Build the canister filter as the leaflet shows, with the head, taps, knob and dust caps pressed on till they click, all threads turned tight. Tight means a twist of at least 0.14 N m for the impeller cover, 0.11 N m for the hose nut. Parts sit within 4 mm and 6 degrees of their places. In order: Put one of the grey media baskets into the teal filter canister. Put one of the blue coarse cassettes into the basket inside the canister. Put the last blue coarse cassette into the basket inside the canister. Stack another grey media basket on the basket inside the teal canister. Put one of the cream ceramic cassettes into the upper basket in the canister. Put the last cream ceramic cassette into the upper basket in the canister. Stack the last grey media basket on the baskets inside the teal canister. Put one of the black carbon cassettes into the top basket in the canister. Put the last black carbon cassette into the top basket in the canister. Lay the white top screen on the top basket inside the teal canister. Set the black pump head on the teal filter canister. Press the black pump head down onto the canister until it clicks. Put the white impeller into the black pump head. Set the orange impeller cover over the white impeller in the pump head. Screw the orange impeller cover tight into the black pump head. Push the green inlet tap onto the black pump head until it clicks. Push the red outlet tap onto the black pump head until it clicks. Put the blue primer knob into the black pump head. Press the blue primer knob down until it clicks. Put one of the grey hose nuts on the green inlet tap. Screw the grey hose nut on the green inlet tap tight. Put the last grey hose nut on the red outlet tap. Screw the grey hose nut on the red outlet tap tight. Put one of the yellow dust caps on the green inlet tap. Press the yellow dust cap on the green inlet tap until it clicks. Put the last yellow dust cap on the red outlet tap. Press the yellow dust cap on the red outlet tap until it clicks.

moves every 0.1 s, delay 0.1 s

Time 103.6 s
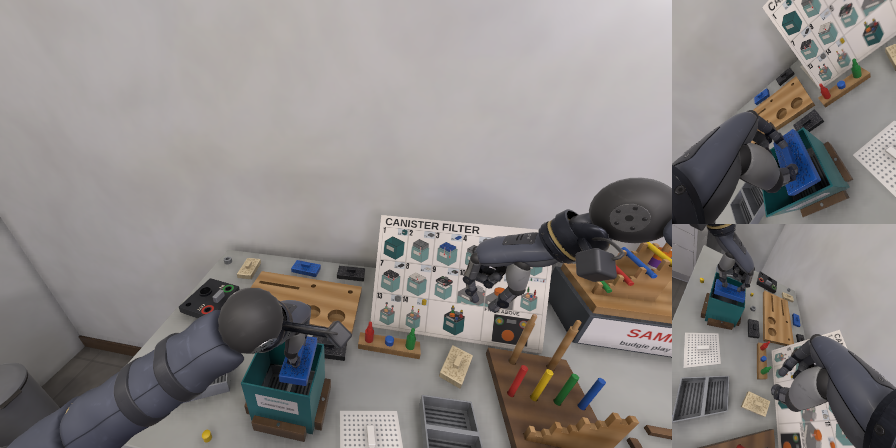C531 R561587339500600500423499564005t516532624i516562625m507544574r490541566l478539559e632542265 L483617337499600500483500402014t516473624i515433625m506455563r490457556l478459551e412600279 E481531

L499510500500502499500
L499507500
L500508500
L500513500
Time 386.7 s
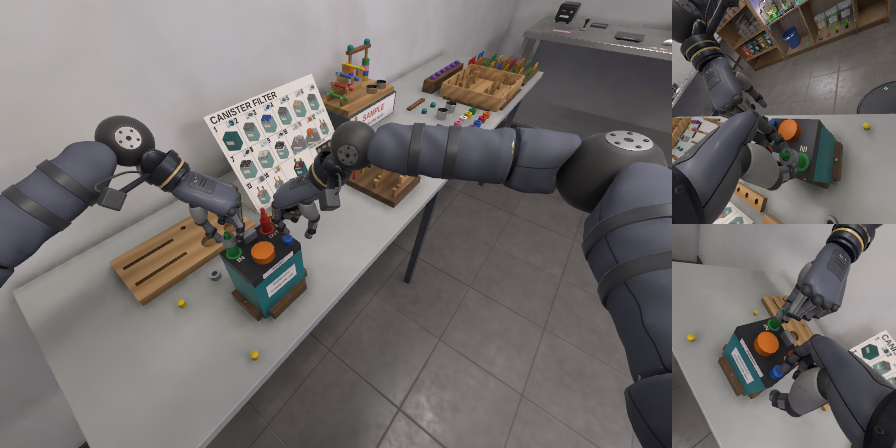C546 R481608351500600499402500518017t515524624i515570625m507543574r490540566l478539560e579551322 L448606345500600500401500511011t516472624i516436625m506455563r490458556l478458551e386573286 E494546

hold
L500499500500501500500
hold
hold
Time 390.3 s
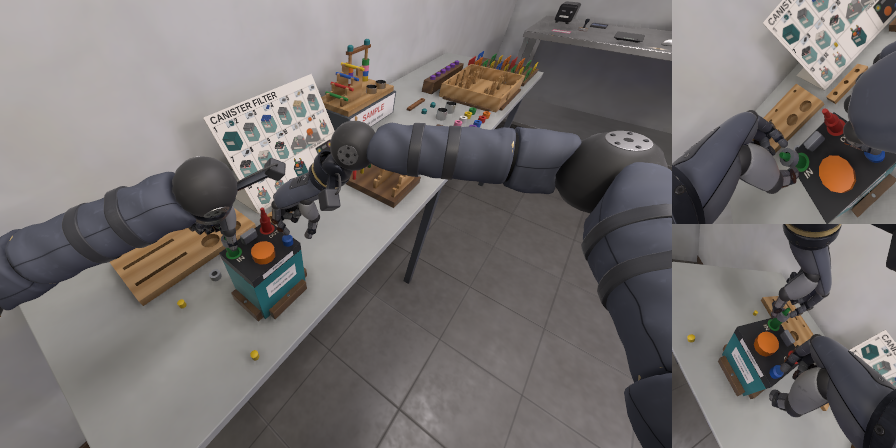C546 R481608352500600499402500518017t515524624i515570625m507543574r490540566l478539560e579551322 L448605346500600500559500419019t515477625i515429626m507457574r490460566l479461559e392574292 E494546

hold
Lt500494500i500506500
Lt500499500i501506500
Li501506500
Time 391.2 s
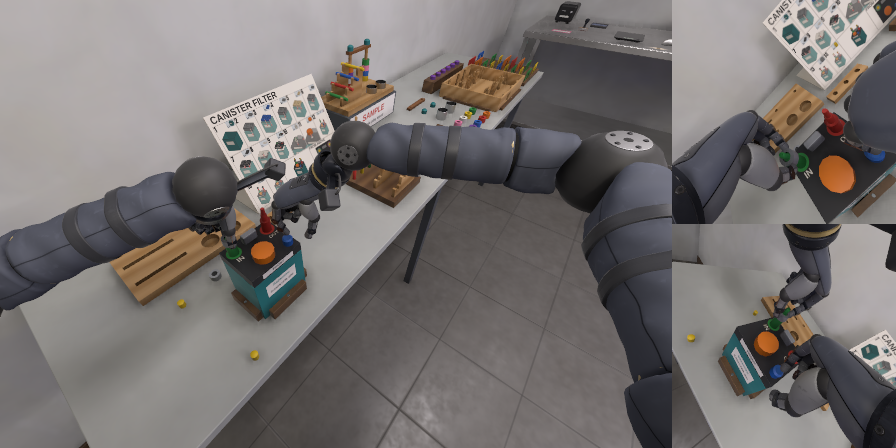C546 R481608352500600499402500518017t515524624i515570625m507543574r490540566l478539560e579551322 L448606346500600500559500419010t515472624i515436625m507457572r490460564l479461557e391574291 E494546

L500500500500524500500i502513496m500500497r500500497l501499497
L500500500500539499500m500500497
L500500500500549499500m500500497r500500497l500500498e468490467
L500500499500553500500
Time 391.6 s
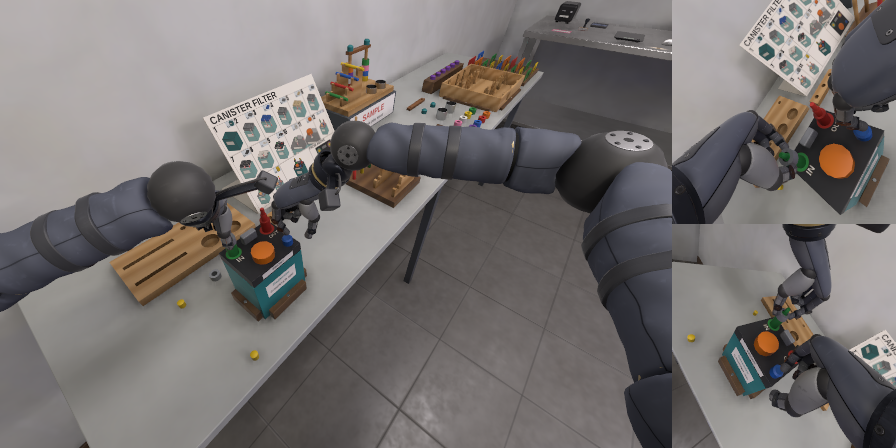C546 R481608352500600499402500518017t515524624i515570625m507543574r490540566l478539560e579551322 L448606346500600499518499402010t515472624i515436625m507457568r491460560l480460554e381571281 E494546

L500500499500552500500m500500497r499499497l500500498
L500500500500549499500e486490482
L500500500500546499500m500500497l500499498
L500500500500545499500
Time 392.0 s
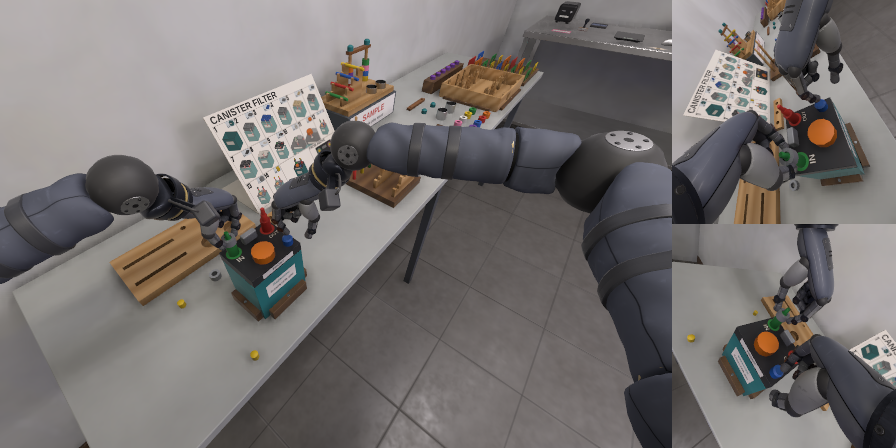C546 R481608352500600499402500518017t515524624i515570625m507543574r490540566l478539560e579551322 L448606346499600500445499416010t515471624i515436625m507456565r490459558l479460552e375568274 E494546

L500500500500545499500m500499498r500499499l500499499
L500500500500546499500
L500500500500550500500
L500500500500548500500m500499500r500498499l500499500
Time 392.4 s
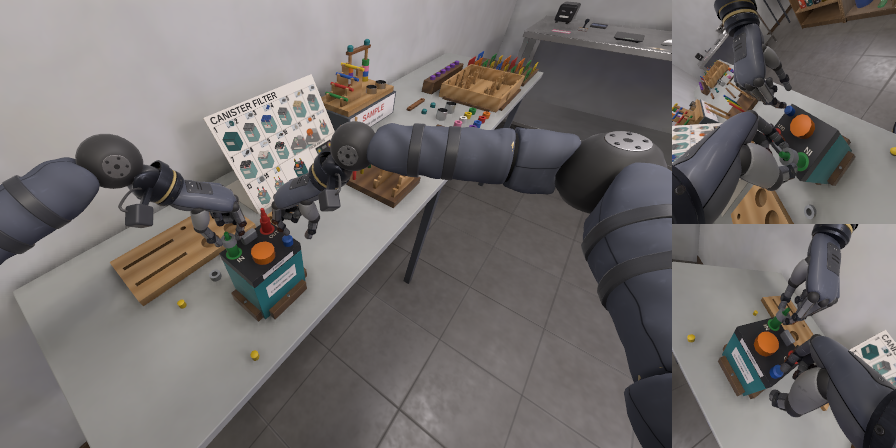C546 R481608352500600500402500518017t515524624i515570625m507543574r490540566l478539560e579551322 L448606346500600500405500470010t515471624i515436625m507456563r490459557l478459551e380570280 E494546

L501500500500537500500
L501499500500524500500
L500499500500511500500
hold
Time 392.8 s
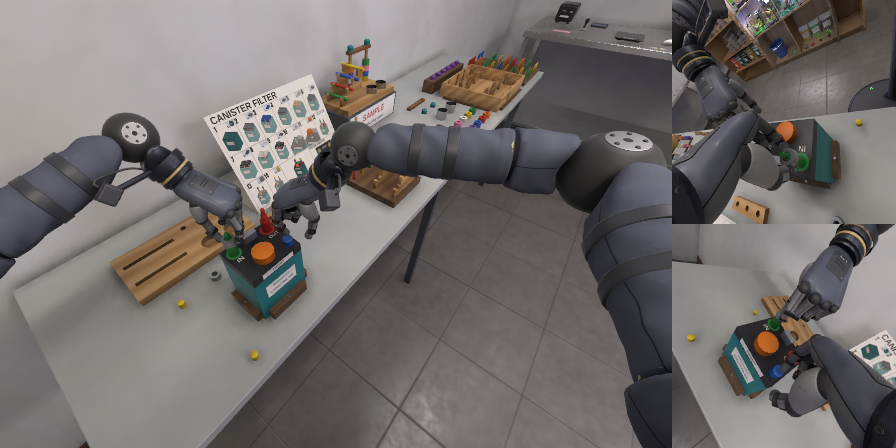C546 R481608351500600499402500518017t515524624i515570625m507543574r490540566l478539560e579551322 L448606345500600500402500518011t516471624i515436625m507455563r490457556l478458551e386571287 E494546

hold
Lt500489497i501510497
L501500500501499501500t500496499i500504499
L501500500501494500500t500501500i500499500
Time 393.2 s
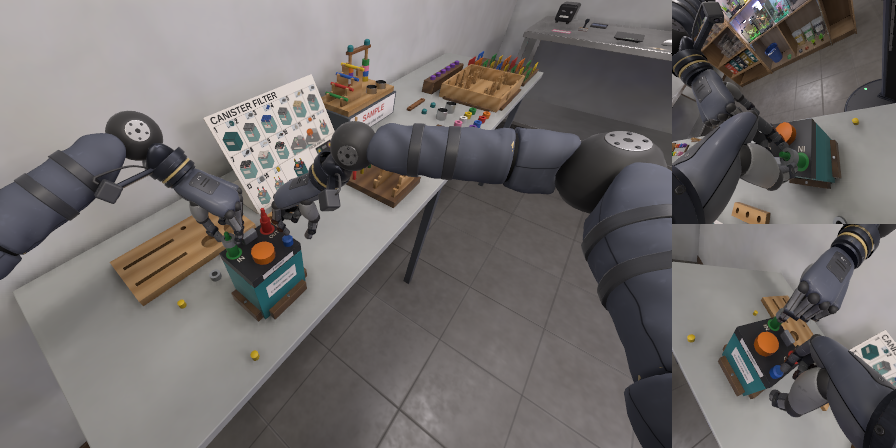C546 R481608352500600499402500518017t515524624i515570625m507543574r490540566l478539560e579551322 L448606346500600500402500518011t516472624i515436625m507455563r490457556l478458551e386571287 E494546

L500500500500485500500t500502500i500498500e489497489
L500500500500468500500t500502500i500496500
L500500500500453501500t500504500i500496500
L500500499500450500500i500496500m500501505r500501502l500500502
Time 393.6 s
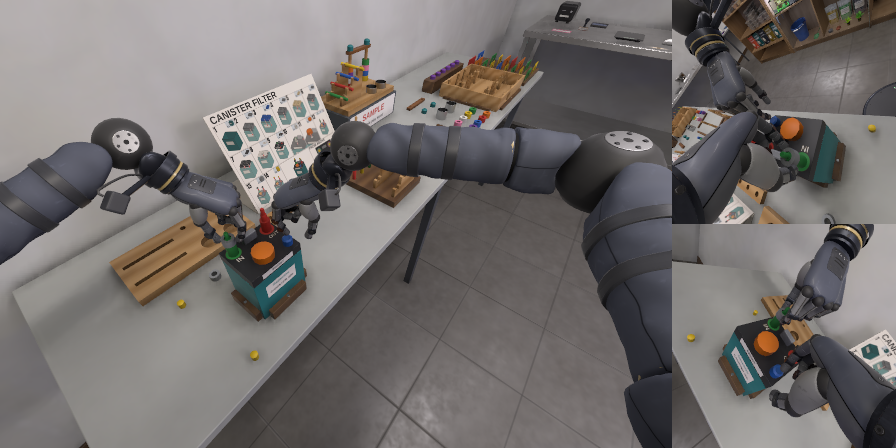C546 R481608351500600499402500518017t515524624i515570625m507543574r490540566l478539560e579551322 L448606346499600500404499473016t515475624i515432625m507455563r490457556l478458551e379569279 E494546

L500500499500453499500m500502507r500502506l501502505
L501500499500454499500m500502507r500502504l501503505
L501500500500455500500i500499500m499500506r500503504l501502505
L500500501500455500500m499500504r500502503l500500503
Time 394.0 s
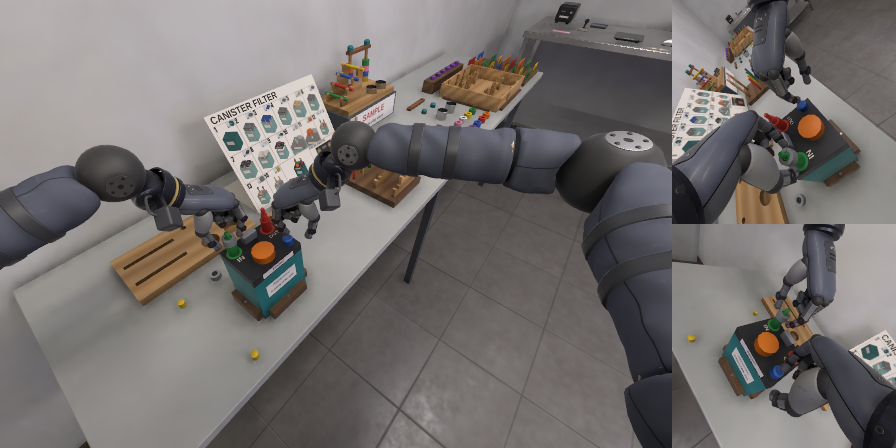C546 R481608352500600499402500518017t515524624i515570625m507543574r490540566l478539560e579551322 L448606346499600499443499418019t515477624i515430625m507457571r490459561l479461556e375568274 E494546

L500500501500452500500r500501503l500500502
L500499500500448500500m500500502l500500502
L500499501500446500500r500500502
L500500501500447501500
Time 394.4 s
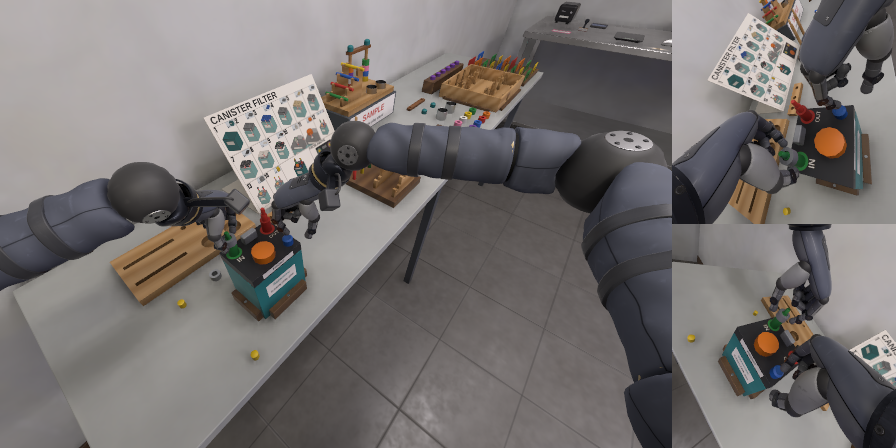C546 R481608352500600500402500518017t515524624i515570625m507543574r490540566l478539560e579551322 L448606346501600500515499401019t515477624i515429625m506457574r490461564l478461559e381570282 E494546

L500500501500456501500r500499501
L500500500500469501500r500499501e522499522
L500500499499484501500
hold
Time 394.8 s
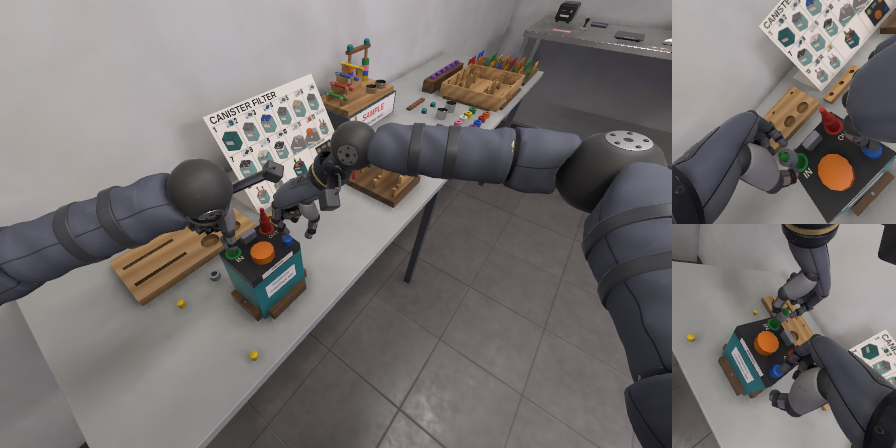C546 R481608351500600499402500518017t515524624i515570625m507543574r490540566l478539560e579551322 L448605346500600500559500419019t515477624i515429625m506457574r490460566l478461559e390571292 E494546

L499501499499499500500
hold
L500500500t500496500i500504500
Lt500495500i500505500
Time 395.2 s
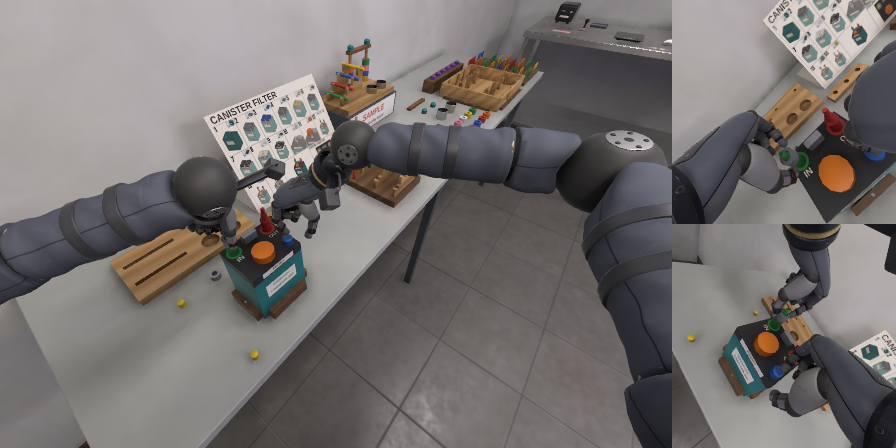C546 R481608351500600499402500518017t515524624i515570625m507543574r490540566l478539560e579551322 L448606346500600499560499420018t515477624i515430625m506457574r490460566l478461559e391571292 E494546

Lt500495500i500505500
Lt500495500i500505500
L500500500t500496500i500505500
Lt499500500i500503500
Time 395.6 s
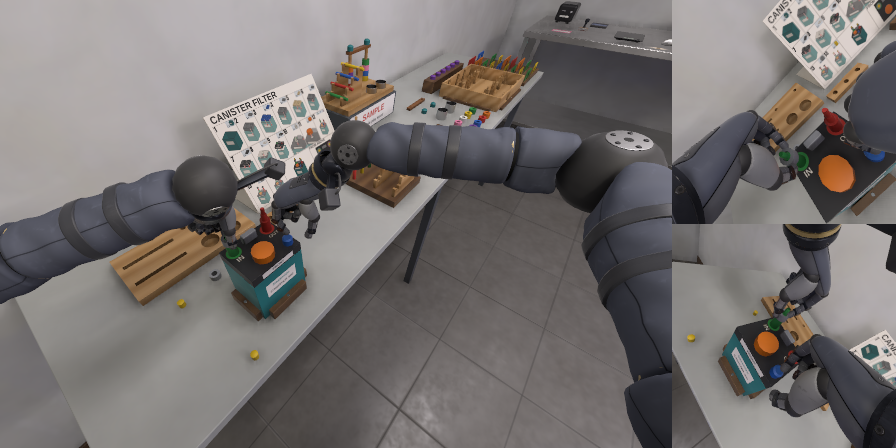C546 R481608352500600500402500518017t515524624i515570625m507543574r490540566l478539560e579551322 L448606346500600499560499420011t516472625i515435626m506457574r490460566l478461559e391571292 E494546

Lt500495499i501505499
Lt500490497i501509497m500500497r500500497l501500498
L500500500500502500500t501486496i502513496
L500500499500511500500m500500497r500500497l501500497
L499500499500522500500t501486496i502513496m500500497r500500497
L499500499500536500500m500500497r500500497l500500498e474493475
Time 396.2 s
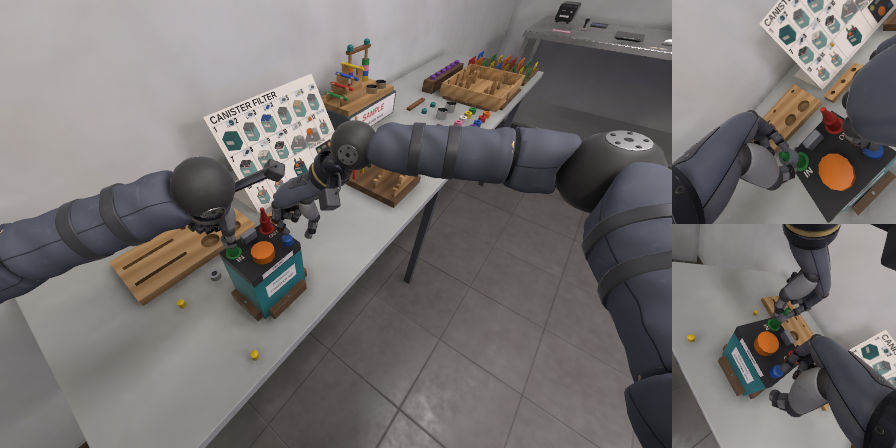C546 R481608351500600499402500518017t515524624i515570625m507543574r490540566l478539560e579551322 L448606346500600499550499413010t516471624i516436625m506457571r490460563l479461557e387570289 E494546

L500501499500547500500m500500497r500500497l500500498
L500500499500552499500
L500500499500552499500m500500497r500499497l500499498
L500500500501549499500e485490480
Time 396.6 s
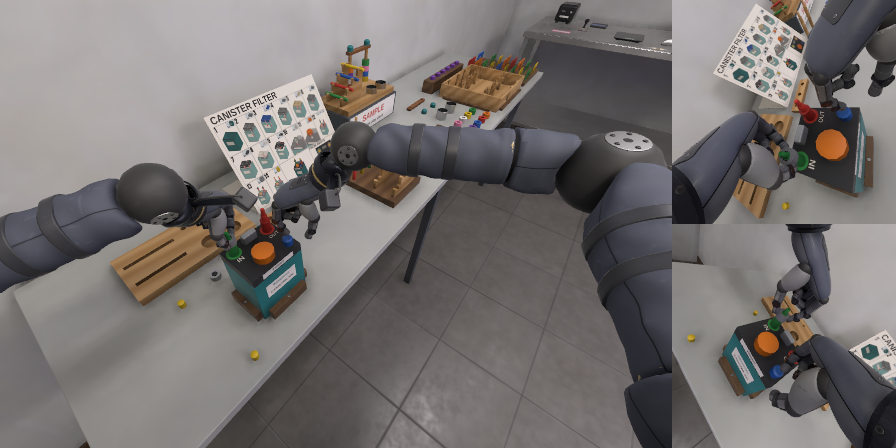C546 R481608352500600499402500518017t515524624i515570625m507543574r490540566l478539560e579551322 L448606346499600499483499401009t516470624i515435625m506457568r491460560l479460555e376568276 E494546

L500500500500546499500m500500497l500499498
L500500500500544499500m500500497r499499498l500499498
L500500500500544499500
L500500500500546499500
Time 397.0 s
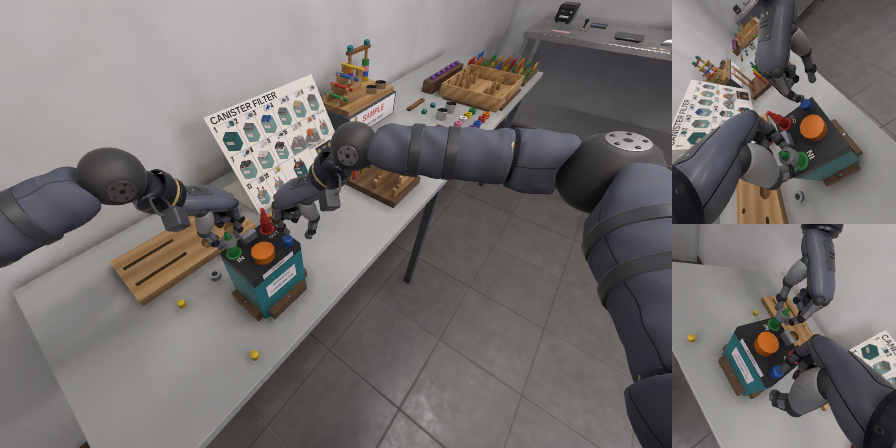C546 R481608352500600499402500518017t515524624i515570625m507543574r490540566l478539560e579551322 L448606346499600500424499435009t516470624i515435625m506456564r490459557l478459552e375566275 E494546

L500500500500549500500m500498499r500498499l500499499
L500500500500549500500e521504527
L500500500500541500500
L501500499500529500500
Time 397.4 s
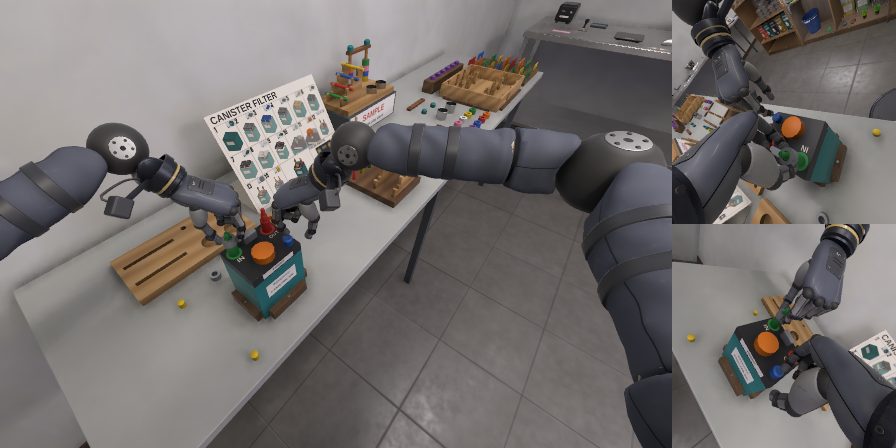C546 R481608351500600500402500518017t515524624i515570625m507543574r490540566l478539560e579551322 L448606345500600500400500500010t516470624i515435625m506455562r490457556l478458551e383568285 E494546

L500499499500515500500
hold
hold
hold
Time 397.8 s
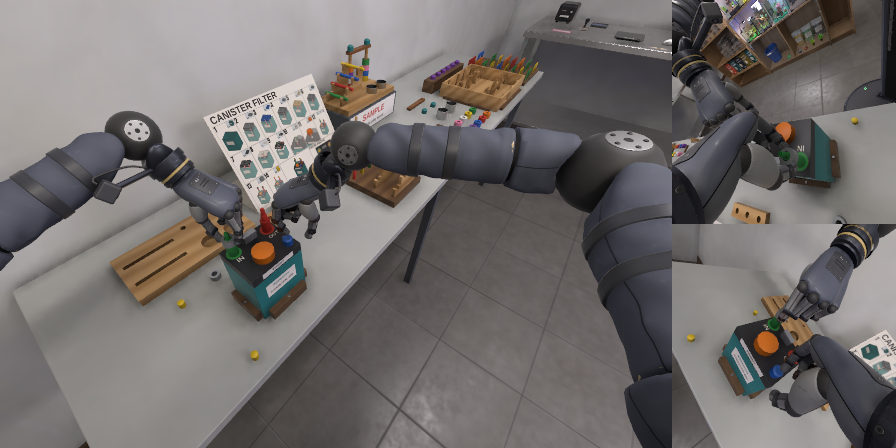C546 R481608351500600499402500518017t515524624i515570625m507543574r490540566l478539560e579551322 L448606345500600500402500519010t516471624i515436625m506455562r490457556l478458551e385568287 E494546

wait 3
Lt500491498i501510498
L501499500501499500500t500497499i500503499
L501499500501494500500t500501500i500499500
L500500500500487500500t500502500i500498500
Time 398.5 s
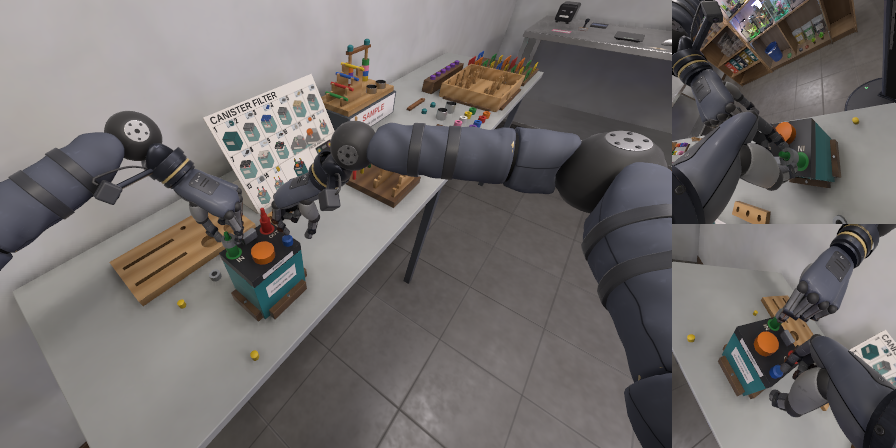C546 R481608351500600499402500518017t515524624i515570625m507543574r490540566l478539560e579551322 L448606345500600500401500515012t516472624i515435625m506455562r490457556l478458551e384568286 E494546

L500500500500474500500t500503500i500496500e485496484
L500500500500461500500t500504500i500496500
L500499499500455500500
L500500499500454500500i500498500m500501504r500502504l501502502
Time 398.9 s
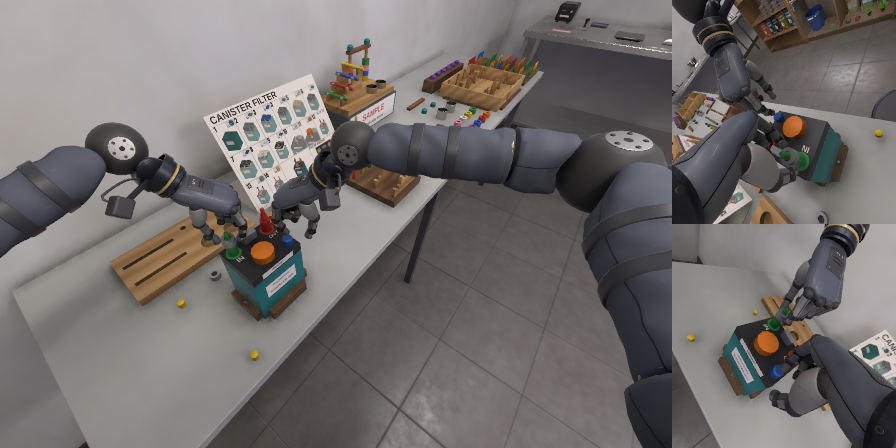C546 R481608351500600499402500518017t515524624i515570625m507543574r490540566l478539560e579551322 L448606346499600500407499464018t515476624i515431625m506455562r490457556l478458551e377566278 E494546

L500500500500455499500m500501506r500501504l500501502
L501500500500455499500r500502507l500501504
L501500500500455500500m500500506l500501503e500505499
L500500500500454500500m500500503r500500504l501503504
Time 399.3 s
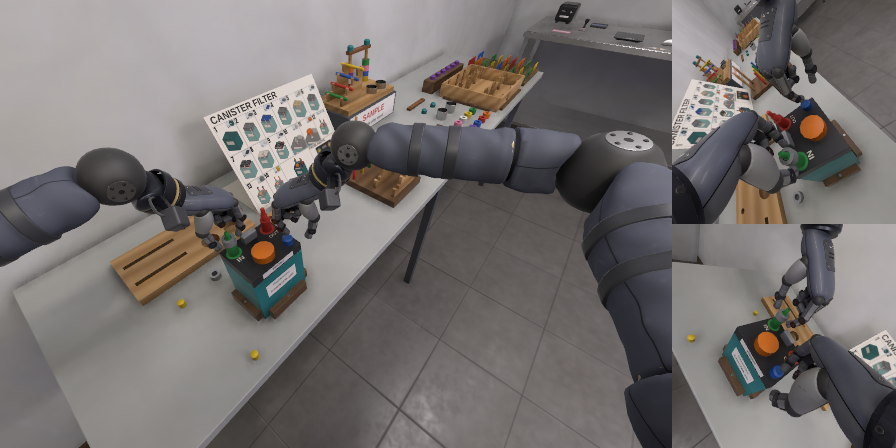C546 R481608352500600499402500518017t515524624i515570625m507543574r490540566l478539560e579551322 L448606345500600500450499414019t515477624i515430625m506456569r490459562l478459555e374566274 E494546

L500500501500453500500r500500502l501502503
L500500501500454501500m500500502r500500502l501501504
L500500501500462501500
L500500501500473501500m500500502r500500502
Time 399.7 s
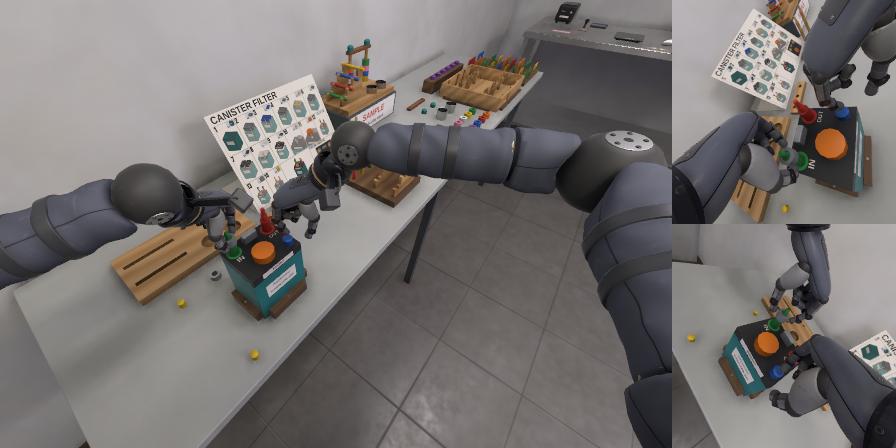C546 R481608352500600499402500518017t515524624i515570625m507543574r490540566l478539560e579551322 L448606346500600500512500401019t515477624i515429625m507456572r490459565l479462559e380569282 E494546

L499500500500485500500m500500502
hold
hold
hold
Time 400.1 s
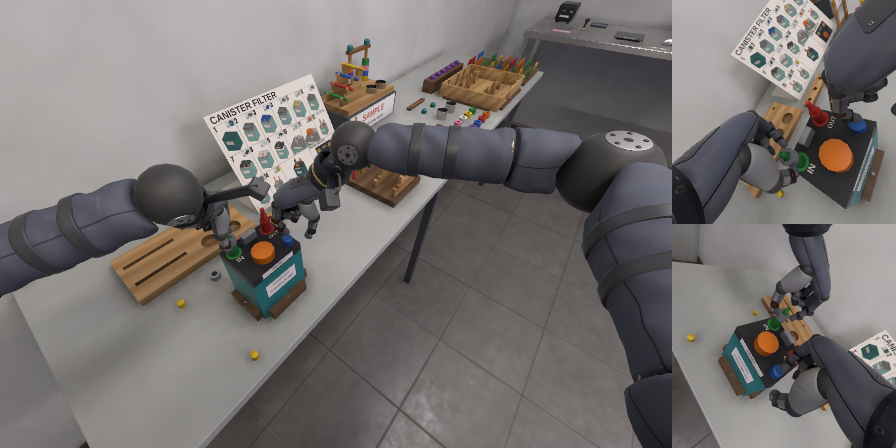C546 R481608352500600500402500518017t515524624i515570625m507543574r490540566l478539560e579551322 L448606346500600500525500403019t515477624i515429625m507456574r490459566l479461560e383569284 E494546

L501500500r500501500
hold
hold
L501501500
